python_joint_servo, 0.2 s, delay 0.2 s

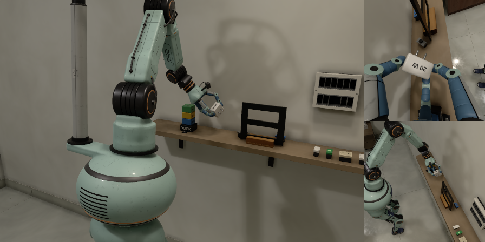R joints -14 26 115 -68 50 -74, 485 -51 119, 26 -65 -72, -70 39 -60, 40, tips 0 -50 146, 12 11 147, -12 12 148. Torso joints 291. Base. Camera -827 -667 533, 82 49 -30, 51 -86 -1
arm.servo_j([-0.250, 0.461, 2.001, -1.183, 0.876, -1.290])
arm.gripper.move(0.040)
arm.move_thumb(0.000, -0.050, 0.146)
arm.move_index(0.012, 0.011, 0.147)
arm.move_middle(-0.012, 0.012, 0.148)
torso.move(0.291)
base.move(0.000, 0.000, 0.000)

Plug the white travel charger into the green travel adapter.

arm.servo_j([-0.357, 0.492, 1.879, -1.112, 1.090, -0.691])
arm.gripper.move(0.025)
arm.move_thumb(0.000, -0.022, 0.140)
arm.move_index(0.009, -0.006, 0.142)
arm.move_middle(-0.008, -0.007, 0.142)
